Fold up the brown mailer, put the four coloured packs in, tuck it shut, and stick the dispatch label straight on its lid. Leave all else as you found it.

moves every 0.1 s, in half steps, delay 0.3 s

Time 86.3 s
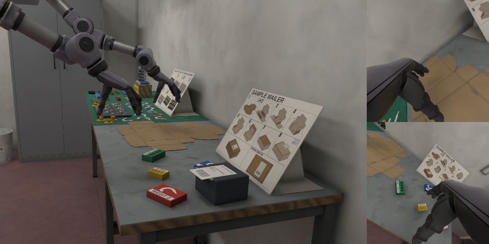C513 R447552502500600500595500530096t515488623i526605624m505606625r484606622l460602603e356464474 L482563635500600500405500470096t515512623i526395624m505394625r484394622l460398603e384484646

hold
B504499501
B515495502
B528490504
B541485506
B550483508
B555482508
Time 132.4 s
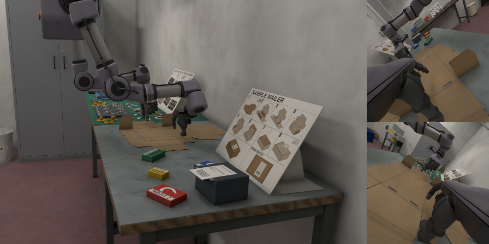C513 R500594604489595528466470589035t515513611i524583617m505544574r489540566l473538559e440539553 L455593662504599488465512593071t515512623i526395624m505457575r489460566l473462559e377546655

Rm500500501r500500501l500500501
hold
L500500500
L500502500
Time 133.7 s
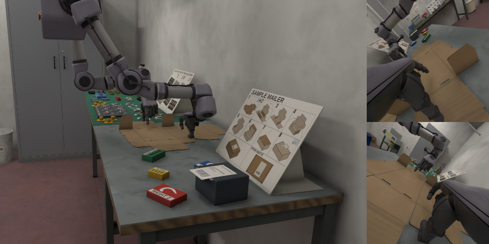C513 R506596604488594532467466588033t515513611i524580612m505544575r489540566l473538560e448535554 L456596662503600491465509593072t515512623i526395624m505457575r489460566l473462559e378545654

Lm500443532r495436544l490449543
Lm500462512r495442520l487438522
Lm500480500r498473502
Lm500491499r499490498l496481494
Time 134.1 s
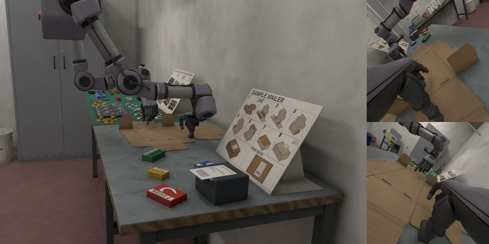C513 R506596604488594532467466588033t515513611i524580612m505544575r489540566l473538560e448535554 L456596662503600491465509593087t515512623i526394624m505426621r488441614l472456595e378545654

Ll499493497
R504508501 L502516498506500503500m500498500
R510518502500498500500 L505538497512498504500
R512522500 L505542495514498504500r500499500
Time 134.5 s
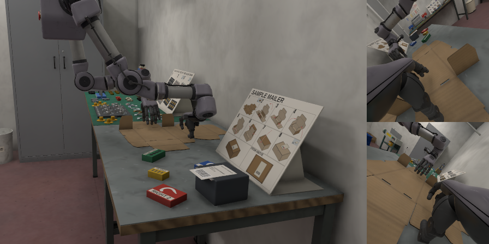C513 R506596604488594532467466588033t515513611i524580612m505544575r489540566l473538560e448535554 L456596662503600491465509593096t515512623i526394624m505394625r484396622l461400604e378545654

R506524499 L503534496510498504500
R500526500 L500522500506500503500
R500524500
R500514502 Lt500499500
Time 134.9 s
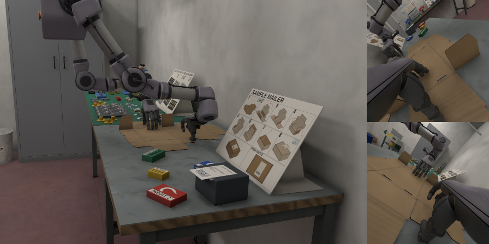C513 R507599604487594532466466588033t515513611i524580612m505544575r489540566l473538560e452532555 L456602662501600498464502593096t515513623i526394624m505393624r484394622l461399604e380545650

R497506506 Lm500502503
R492504511
R492504515t499500501 Lt499498501
Lt499497501m500502503
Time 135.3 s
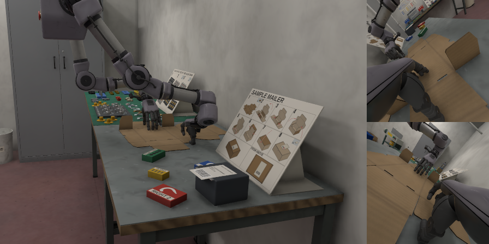C513 R507603604487594531466466588033t516514610i524580612m505544575r489540566l473538560e455530557 L457602662501600498465502594096t516514623i526394624m505393623r484393622l461399604e381545650

Rt499500501 Lt498497501m500502503
R493506507t499500502 Lt498496501m500501503
Rt499501502 Lm500501503
Lt498496501m500501503
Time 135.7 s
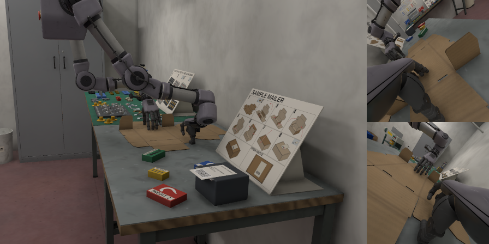C513 R507603605488594530466467588034t516513610i524580612m505544575r489540566l473538560e454531558 L457602662501600497465503594096t516514622i526394624m505394624r484393622l461399604e381545650

Lt498495501m500501503
hold
R493502505510498504500t498502501
R494494501517498507500 Lt498495501
R496488501521500507500t498503501
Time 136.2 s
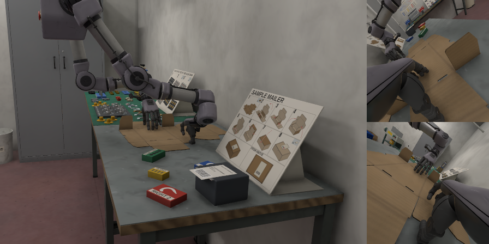C513 R507603605488595530466468588034t516512611i524580612m505544575r489540566l473538560e453531558 L457602662502600497465503594096t516513622i526394624m505393625r484393622l461399604e380545651

R495482503521500507500 Lt498495501
R496468512517500507500t499505499 Lt498495501
R493456521512500504500t500506499
R482452536508498503500t501507498 Lm500503502
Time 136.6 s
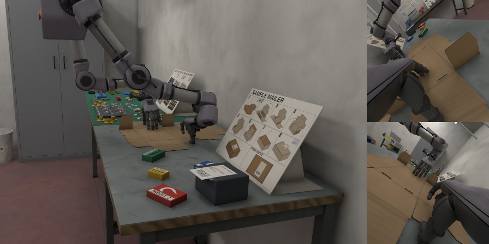C513 R507601605485591538467459585036t515511612i524580612m505544575r489540566l473538560e456530557 L457602662502600497465503594096t515512623i526394624m505393625r484393622l461399604e380545651

R474452550 Lm500502502
R469466566t503507498
R463484577507500505500
R459506578 Lt500497500
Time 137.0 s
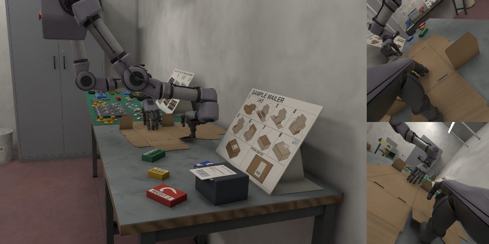C513 R506593608483588544468453582036t513511612i524580612m505544575r489540566l473538560e453532554 L457602662502600497465503593096t515511623i526394624m505394626r484393622l461399604e380545651

R463522569506500503500t501496504 Lm500501501
R472528560506500501500t501496503
R480538551506500503500t500496502 Lt501499500
R486546536508500503500 Lm500503502
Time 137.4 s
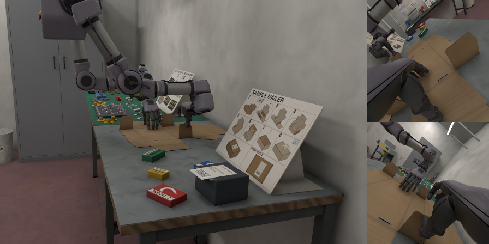C513 R501587622482587546468451581027t516519609i524580612m505544575r489540566l473538560e446535561 L457602662502600498465503594096t514509623i526394624m505393626r484393622l461399604e381545650

R491548521t499497500
R494534509504500501500 Lt502499501m500504502
hold
hold
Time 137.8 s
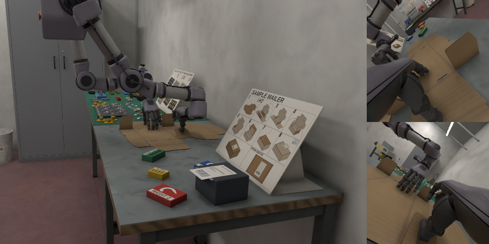C513 R496595634480584550469446579032t516514612i524580612m505544575r489540566l473538560e448533569 L457602662501600498465502594096t514509623i526394624m505392625r484393622l461399604e381545650

Rt498497501 Lm500503502
hold
Rt497496501 Lt502498500
hold
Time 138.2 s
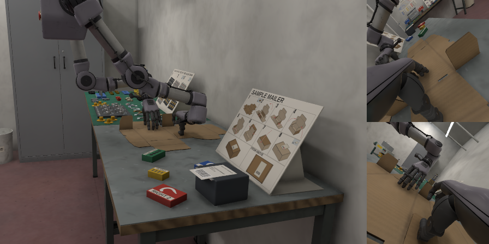C513 R496599635480584551469445578031t517515611i524580612m505544575r489540566l473538560e451530571 L457602662501600498465502594096t515510623i526394624m505393625r484393622l461399604e381545650

Rt496495502
hold
Rt496495502 Lt503498501
hold
Rt495494501
R500490488500500500500 Lm500503503
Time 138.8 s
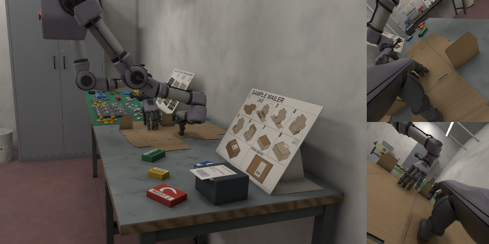C513 R496599635480584550469446578031t517515611i524580612m505544575r489540566l473538560e451530571 L457602662501600498465502594096t515510623i526394624m505393625r484393622l461399604e381545650

R504466472494500497500
R511450457490500496500t498496501
R516450450488500496500t500499500 Lm500504502
R519456446486500496500t502502499 Lt503499500
R519460444485498493500t503504499
